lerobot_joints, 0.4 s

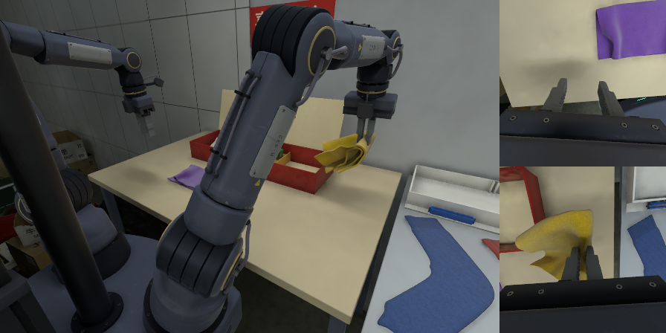R joints -4 23 -25 64 -8 80 -9, 522 -403 199, 14 -2 -99, -16 -99 0, 9. L joints -62 5 -60 99 -15 74 -14, 399 259 180, 8 -3 -100, -33 -94 0, 46. Torso joints 364. Base. Camera -175 -413 433, 80 41 -44, 44 -90 -3
{"right_j1.pos": -4.0, "right_j2.pos": 23.3, "right_j3.pos": -24.7, "right_j4.pos": 63.9, "right_j5.pos": -8.2, "right_j6.pos": 80.3, "right_j7.pos": -9.4, "right_grip.pos": 8, "left_j1.pos": -62.0, "left_j2.pos": 4.7, "left_j3.pos": -60.0, "left_j4.pos": 99.4, "left_j5.pos": -15.0, "left_j6.pos": 74.4, "left_j7.pos": -14.4, "left_grip.pos": 42, "t1.pos": 363.8, "forward.pos": 0.0, "left.pos": 0.0, "turn_left.pos": 0.0}

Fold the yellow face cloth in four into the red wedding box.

{"right_j1.pos": -7.6, "right_j2.pos": 23.1, "right_j3.pos": -23.9, "right_j4.pos": 66.0, "right_j5.pos": -9.5, "right_j6.pos": 79.5, "right_j7.pos": -5.1, "right_grip.pos": 6, "left_j1.pos": -62.1, "left_j2.pos": 4.8, "left_j3.pos": -59.9, "left_j4.pos": 99.4, "left_j5.pos": -15.0, "left_j6.pos": 74.5, "left_j7.pos": -14.3, "left_grip.pos": 42, "t1.pos": 363.8, "forward.pos": 0.0, "left.pos": -0.2, "turn_left.pos": 0.0}
